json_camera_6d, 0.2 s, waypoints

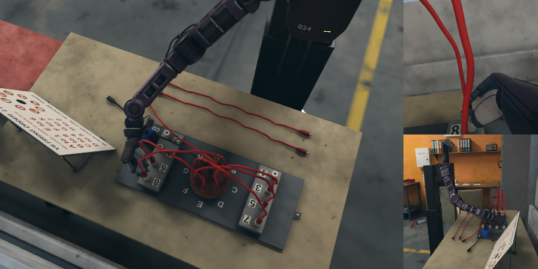R -186 119 1125, 50 80 34, -69 60 -39, 4, tips 13 28 104, 13 51 105, 5 38 53, -9 36 47, -18 35 42. Base. Camera 1178, -1 -41 -91
{"arm": {"position": [-0.186, 0.119, 1.125], "rotation": [0.518, 0.038, -0.855, -0.693, 0.605, -0.393], "gripper": 0.004, "thumb": [0.013, 0.028, 0.104], "index": [0.013, 0.051, 0.105], "middle": [0.005, 0.038, 0.053], "ring": [-0.009, 0.036, 0.047], "little": [-0.018, 0.035, 0.042]}, "base": [0.000, 0.000, 0.000]}

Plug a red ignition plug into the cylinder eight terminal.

{"arm": {"position": [-0.186, 0.120, 1.128], "rotation": [0.518, 0.040, -0.855, -0.693, 0.605, -0.392], "gripper": 0.000, "thumb": [0.018, 0.057, 0.090], "index": [0.019, 0.023, 0.090], "middle": [0.005, 0.038, 0.053], "ring": [-0.009, 0.036, 0.047], "little": [-0.018, 0.035, 0.042]}, "base": [0.000, 0.000, 0.000]}
